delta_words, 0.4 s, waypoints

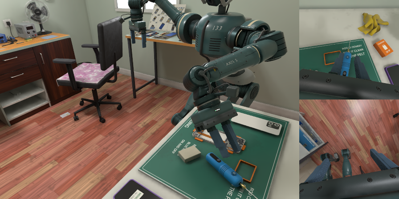R -78 299 1176, 0 100 0, -54 0 84, 110. L 189 389 401, 35 71 -62, -88 1 -48, 30. Base. Camera 492, -3 49 87, 100 5 0

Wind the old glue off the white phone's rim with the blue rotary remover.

R right 0 L right 11 down 50 near 22 tipaway 0 close 30 B500500500
